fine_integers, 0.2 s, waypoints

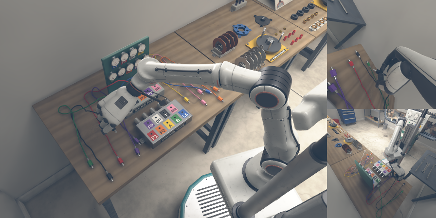R 388 583 163, 19 35 -92, -62 77 16, 0, tips 25 49 155, 26 79 157, 9 62 99, -14 58 88, -30 56 79. Base. Camera -175 574 1059, 54 -21 -82, -30 -95 5
38757,58319,16298,-8934,26713,3927,43,2493,4902,15474,2611,7949,15711,941,6201,9852,-1420,5793,8764,-3017,5632,7941,0,0,0

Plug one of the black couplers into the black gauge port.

41669,56356,19369,-9196,24212,4979,0,2566,5905,15075,2811,6849,15111,938,6195,9741,-1425,5899,8589,-3021,5733,7765,-1,-10,0
